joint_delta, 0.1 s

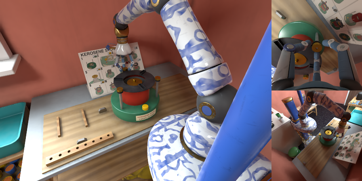R joints -6 38 -1 76 0 65 79, 603 52 987, 0 0 -100, 27 -96 0, 37, tips 0 -26 147, 23 13 147, -23 13 147. Torso joints 539. Base. Camera -107 336 1366, 73 -36 -58, -46 -89 -3

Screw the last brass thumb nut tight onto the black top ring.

R516499525502483499390486t500503499i495497499m504497499 B500500500
